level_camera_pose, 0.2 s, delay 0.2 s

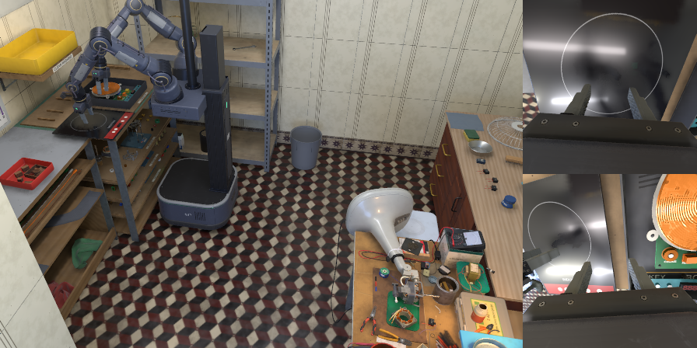R -878 1181 2249, -4 98 -21, 23 21 95, 60. L -921 1247 2069, 3 98 19, 18 -19 96, 60. Base. Camera 1316, 0 62 79, 100 -1 0
R280795812496598479523521595060 L270812767503598519518481596060 B500500500

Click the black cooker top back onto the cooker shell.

R281812802496597477517524596060 L270814745504597523518476595060
